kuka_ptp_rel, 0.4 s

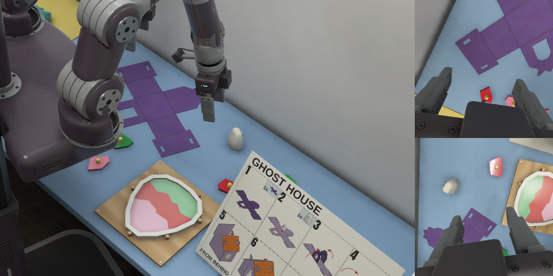R joints -11 17 39 103 -30 19 92, 409 -160 226, 11 -14 -98, -80 -60 0, 66. L joints 7 38 28 99 0 16 -59, 421 234 157, 0 0 -100, -78 -63 1, 94. Torso joints 852. Base. Camera -377 -1076 1419, 44 52 -74, 82 -56 10

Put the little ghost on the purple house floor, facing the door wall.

R: PTP_REL {A1 -3.24, A2 12.74, A3 0.93, A4 -17.80, A5 -0.98, A6 8.53, A7 20.42}
L: PTP_REL {A1 -2.28, A2 3.77, A3 1.18, A4 -2.41, A5 -0.31, A6 -2.38, A7 -13.76}
